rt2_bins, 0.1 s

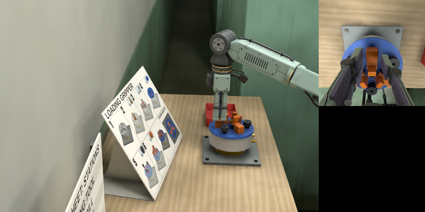R 636 294 1009, 0 0 -100, 31 -95 0, 32. Base. Camera 289 1679 1656, 34 -85 -40, -93 -38 0

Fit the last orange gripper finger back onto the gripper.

0 117 124 137 128 128 128 101 128 128 128
